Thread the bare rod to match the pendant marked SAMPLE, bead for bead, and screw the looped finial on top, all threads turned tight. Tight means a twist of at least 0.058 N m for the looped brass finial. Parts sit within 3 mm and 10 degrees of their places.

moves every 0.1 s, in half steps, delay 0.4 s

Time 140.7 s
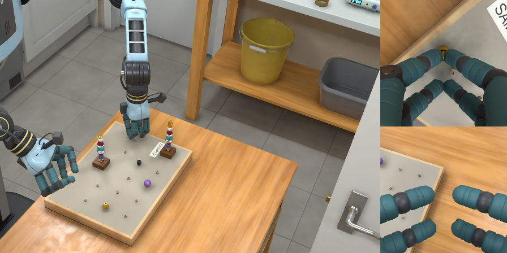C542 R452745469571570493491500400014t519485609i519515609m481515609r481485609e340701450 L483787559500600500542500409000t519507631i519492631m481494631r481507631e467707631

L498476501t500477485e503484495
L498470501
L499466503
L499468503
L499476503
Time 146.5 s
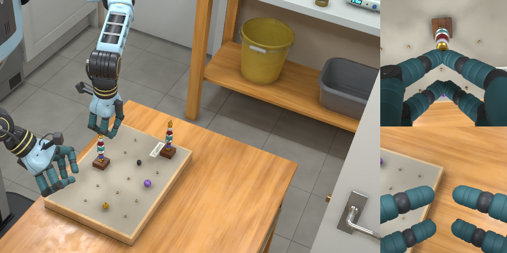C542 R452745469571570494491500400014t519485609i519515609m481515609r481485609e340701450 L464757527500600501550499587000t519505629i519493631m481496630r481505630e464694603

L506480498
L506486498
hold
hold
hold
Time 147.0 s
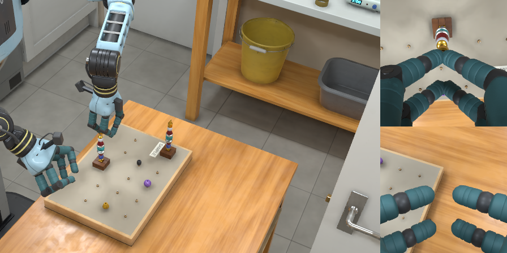C542 R452745469571570493491500400014t519485609i519515609m481515609r481485609e340701450 L465755527500600501550500587000t519505629i519493631m481496630r481505630e464693603

L495504506
L492510507
L492512507
L494510506
Lt500477486i500538467
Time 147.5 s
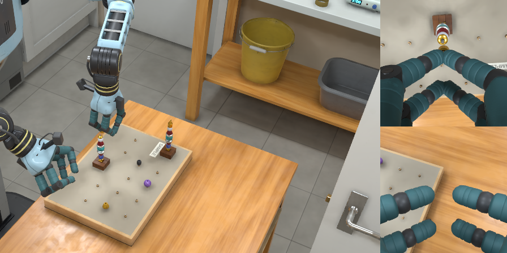C542 R452745469571570493491500400014t519485609i519515609m481515609r481485609e340701450 L465754527500600501550499587000t519505630i519494630m481496630r481505630e464692603

hold
hold
hold
L499500503
L501502502
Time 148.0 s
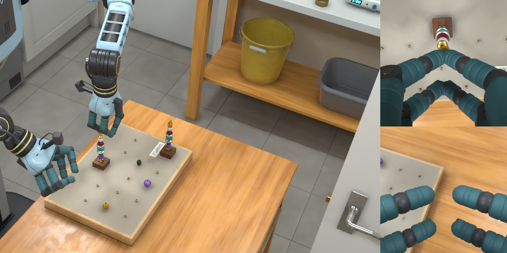C542 R452745469571570493491500400014t519485609i519515609m481515609r481485609e340701450 L464756527500600501550499587000t519506630i519495629m481496630r481505630e464693603

L501504502
L499504503
L499504503
L499504503
L499504503
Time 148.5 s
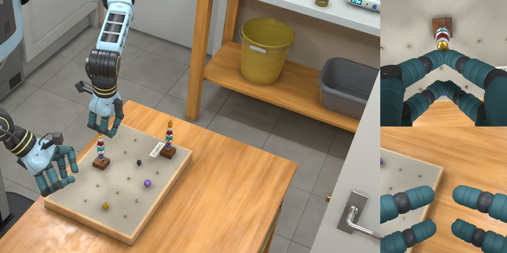C542 R452745469571570493491500400014t519485609i519515609m481515609r481485609e340701450 L464757527500600501550499587000t519506630i519495630m481496630r481505630e464694603

L499504503
L499498503
hold
hold
hold
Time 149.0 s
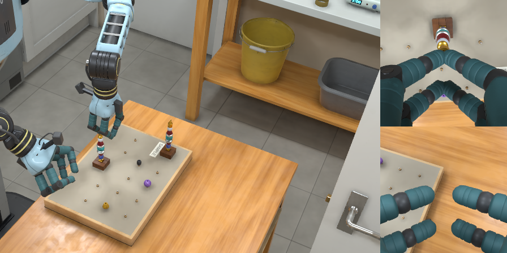C542 R452745469571570493491500400014t519485609i519515609m481515609r481485609e340701450 L464758527500600501550499587000t519506630i519495630m481496630r481505630e464694603

hold
hold
hold
hold
L497498503t500476485i500537468
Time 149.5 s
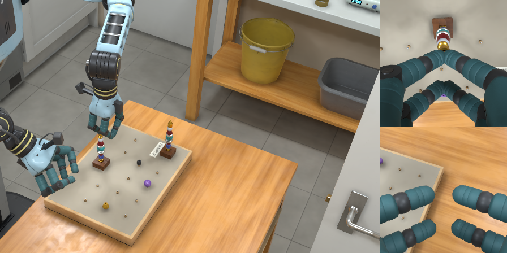C542 R452745469571570493491500400014t519485609i519515609m481515609r481485609e340701450 L464758527500600501550499587000t519506630i519495630m481496630r481505630e464694603

hold
hold
L497498503
hold
hold
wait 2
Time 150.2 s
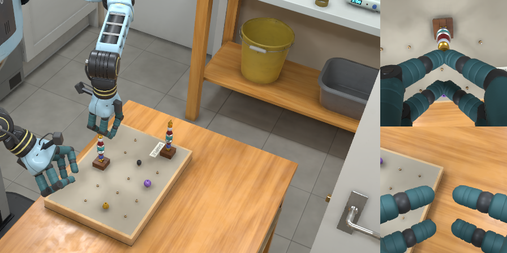C542 R452745469571570493491500400014t519485609i519515609m481515609r481485609e340701450 L464757527500600501550499587000t519506630i519495630m481496630r481505630e464694603

L499498503
hold
L499500503
L499504503
hold
L499504503
L499504503
L499506504
hold
L499504504
L499498503
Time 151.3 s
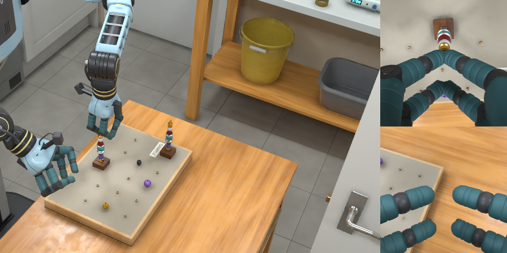C542 R452745469571570493491500400014t519485609i519515609m481515609r481485609e340701450 L464758527500600501550499587000t519506630i519495630m481496630r481505630e464694603

hold
hold
hold
Li500537469
hold
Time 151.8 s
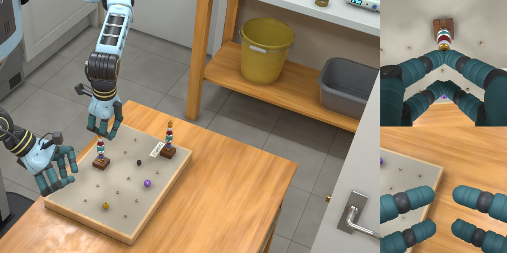C542 R452745469571570493491500400014t519485609i519515609m481515609r481485609e340701450 L464759527500600501550499587000t519506630i519495630m481496630r481505630e464694603

L496500501498526501500
L490500495498570501500
L484500490498610501500
L481500491500632500500
L479500494499638498500
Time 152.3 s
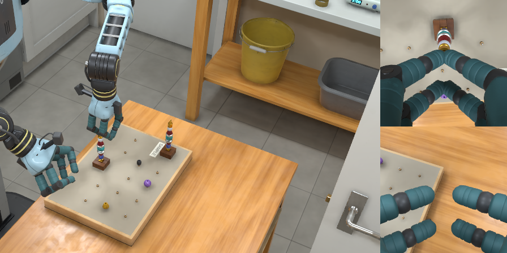C542 R452745469571570493491500400014t519485609i519515609m481515609r481485609e340701450 L464759527500600501550499586000t519506630i519495630m481496630r481505630e464694603

L477500499499640498500
L476500503500640500500
L477500507500640500500
L479500513500640500500
L482500516500640500500
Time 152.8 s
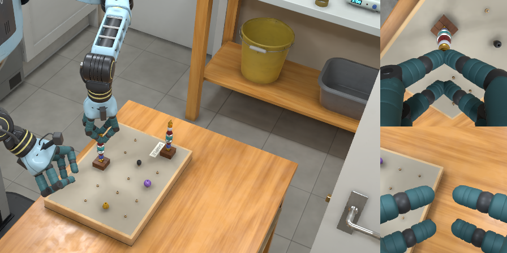C542 R452745469571570493491500400014t519485609i519515609m481515609r481485609e340701450 L460759525500600500600500508000t519506630i519495630m481496630r481505630e463695601

L485498519500640500500
L488498523500640500500
L493500525500640500500
L498500526500640500500
L502500525500640500500
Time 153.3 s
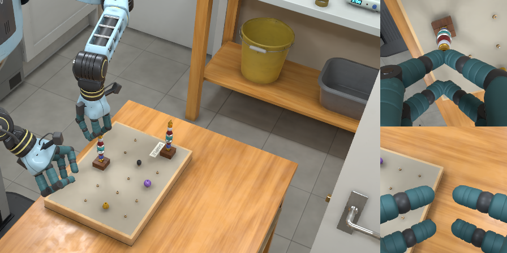C542 R452745469571570494491500400014t519485609i519515609m481515609r481485609e340701450 L456759526500600500564500423000t519506630i519495630m481496630r481505630e464696602

L507498523500640500500
L510498520500640500500t500475484i500536470
L514498519500640500500
L517500515500640500500
L520500510500640500500
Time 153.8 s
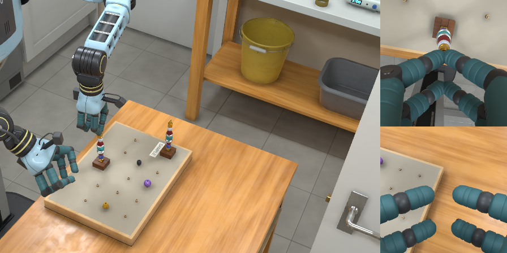C542 R452745469571570494491500400014t519485609i519515609m481515609r481485609e340701450 L456759531500600500454500411000t519506630i519495630m481496630r481505630e465696607

L521498506500640500500
L521498500500640500500
L520500496500640500500e498498494
L518500492500640500500e497494490
L515500489500640500500
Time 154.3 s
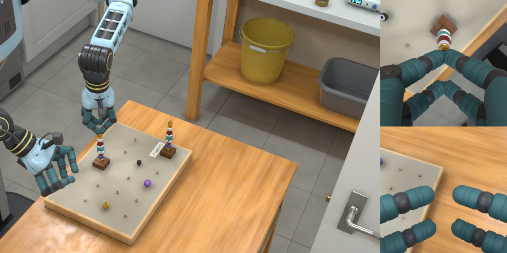C542 R452745469571570493491500400014t519485609i519515609m481515609r481485609e340701450 L460759534500600500400500497000t519506630i519495630m481496630r481505630e466697610

L512498486499640498500
L508498487499616498500
L504500492500570500500
hold
hold
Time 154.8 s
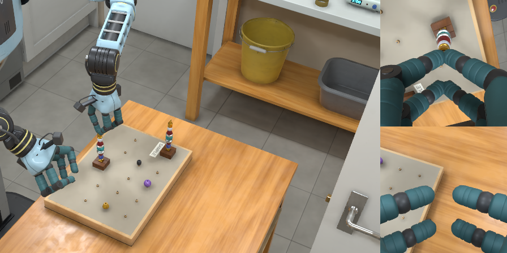C542 R452745469571570493491500400014t519485609i519515609m481515609r481485609e340701450 L463759532500600500440500580000t519506630i519495630m481496630r481505630e466696609

L499498503497500499500
hold
hold
hold
L499500503500502500500t500486493i500521488m500520488r500480488
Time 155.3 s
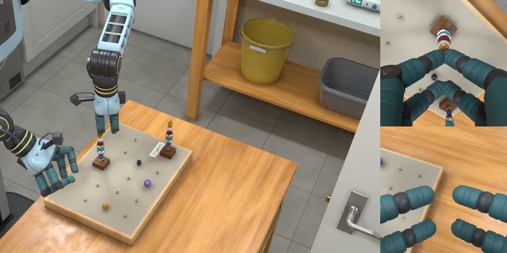C542 R452745469571570493491500400014t519485609i519515609m481515609r481485609e340701450 L464759530500600500477500597000t519506630i519495630m481496630r481505630e465697607

Lt500499500i500499500m500501500r500501500
Lt500502500i500498500m500498500r500502500
Lt500504500i500496500m500496500r500504500
L499500504t500507500i500495500m500494500r500505500
Lt500507500i500493500m500494500r500505500
Li500496501m500495501r500504501
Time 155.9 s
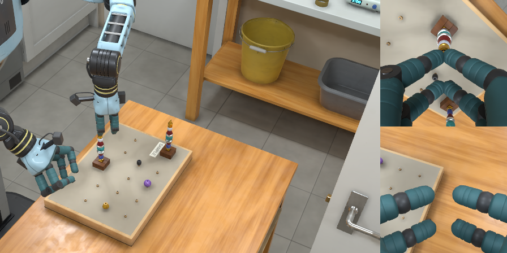C542 R452745469571570493491500400014t519485609i519515609m481515609r481485609e340701450 L464759530500600500478500597000t519507631i519492630m481494630r481507630e465697607

Lt500502501m500496501r500503501
L498498507500474500500
L493498513500432500500
L491498518500392500500r500501500
L487498519500372500500
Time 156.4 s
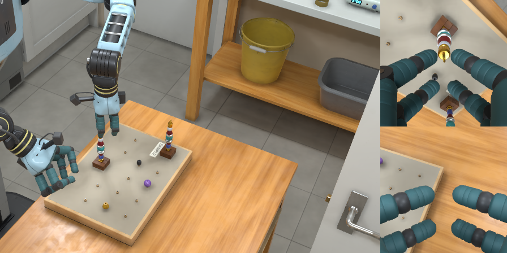C542 R452745469571570493491500400014t519485609i519515609m481515609r481485609e340701450 L464759530500600500478500597013t519515631i519486631m481487631r481513631e465697607

L483498518500366500500
L480498515500364500500
L478500511500364500500
L478500505500366500500
L477500501500366500500
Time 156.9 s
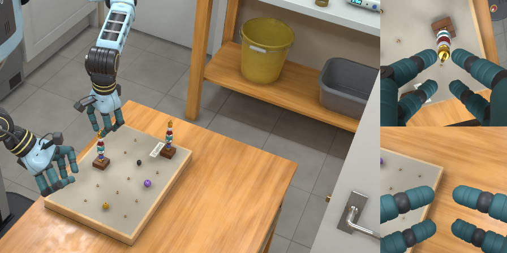C542 R452745469571570493491500400014t519485609i519515609m481515609r481485609e340701450 L462759533500600500418500557013t519515632i519486631m481486631r481514631e466697609

L478498496498366501500
L479498492498364501500e496492489
L482498489500364500500e495492485
L488500487500364500500
L489498485500364500500
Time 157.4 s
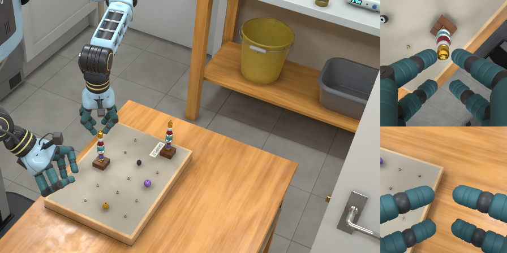C542 R452745469571570493491500400014t519485609i519515609m481515609r481485609e340701450 L458759533500600500408500460013t519515632i519486631m481486631r481514631e466697609

L494498481500366500500
L498498482500366500500
L502500480500366500500
L505500484499364498500
L510500484499364498500
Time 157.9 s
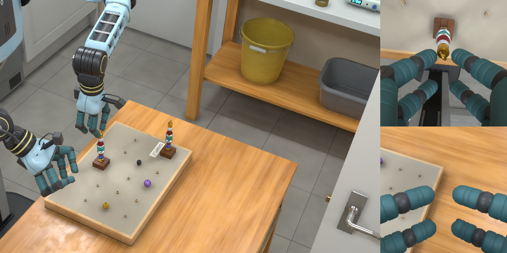C542 R452745469571570493491500400014t519485609i519515609m481515609r481485609e340702450 L455759530500600500487500401013t519515632i519486631m481486631r481514631e465696605

L513498489499364498500
L516498491498366501500
L518498496498366501500
L521500500498366501500
L520500504500364500500
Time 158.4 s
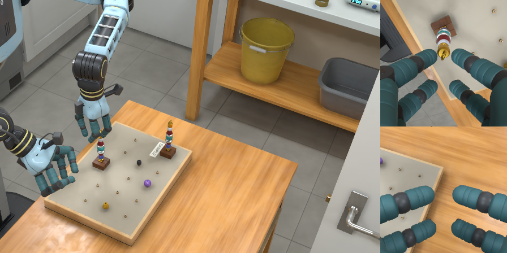C542 R452745469571570493491500400014t519485609i519515609m481515609r481485609e340702450 L457759525500600501579500438013t519515632i519486631m481486631r481514631e464696601

L521498508500364500500
L518498511500364500500
L516498516500366500500
L512500519500366500500
L510500518500390500500
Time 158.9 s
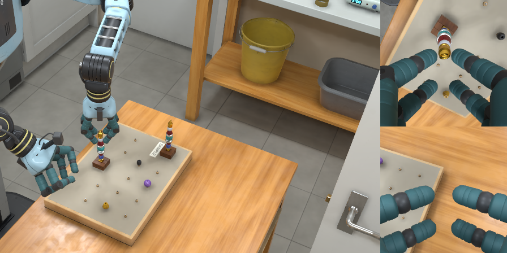C542 R452745469571570493491500400014t519485609i519515609m481515609r481485609e340702450 L461759525500600500594500535013t519515632i519486631m481486631r481514631e463695601

L504500513500432500500
L500498506
hold
L499498503
hold
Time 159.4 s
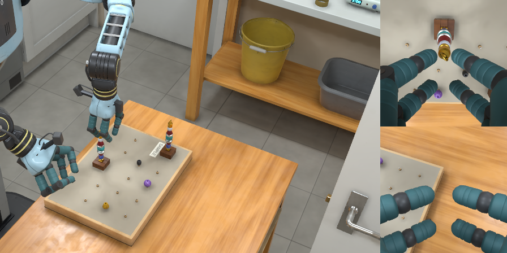C542 R452745469571570493491500400014t519485609i519515609m481515609r481485609e340702450 L464759528500600500532500595013t519515632i519486631m481486631r481514631e464695604

Lt499494499i500505500m500505500r500496500
hold
Lt500494500i500505500m500505500r500496500
Lt500495500i500505500m500506500r500495500
Lt500501500i500501500m500505500
Lm500505499r500495500
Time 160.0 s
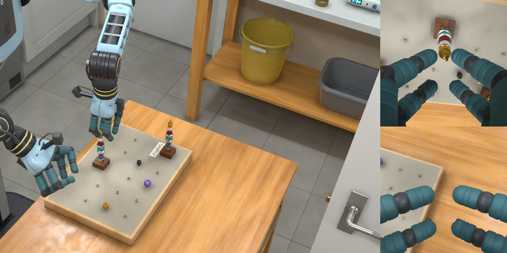C542 R452745469571570493491500400014t519485609i519515609m481515609r481485609e340702450 L464759528500600500530500596008t519512631i519488631m481488631r481513631e464695604

Lt500498499i500503499m500501499r500499500
Lt500486494i500519491m500516491r500485492
Lt500477487i500532479m500530479r500471480
Lt500473482i500539468m500537469r500463470
L497500499500526500500t500475483i500538469m500536470
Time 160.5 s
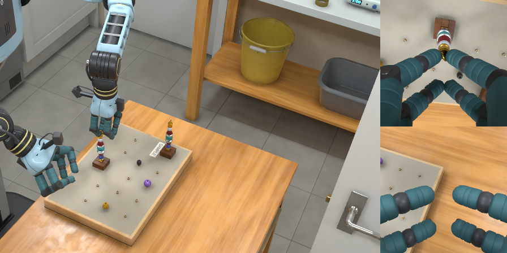C542 R452745469571570493491500400014t519485609i519515609m481515609r481485609e340702450 L464759528500600500530500595004t518511631i519490632m481494631r481508631e464695604

L493498492499570498500t500476485
L490498488499610498500i500537470m500535471r500465472
L486498488500630500500
L482498491500636500500
L479498494500638500500
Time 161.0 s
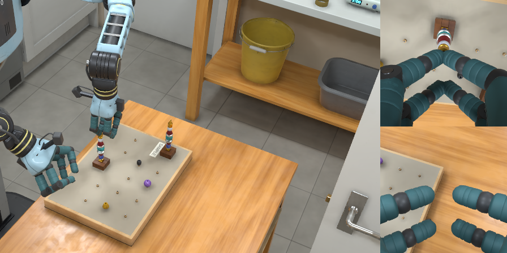C542 R452745469571570493491500400014t519485609i519515609m481515609r481485609e340702450 L464759527500600500537500593000t519505629i519494630m481496630r481505630e464695603

L477498499499640498500
L476498503499640498500
L477498507500640500500
L478500511500638500500
L482500516500638500500
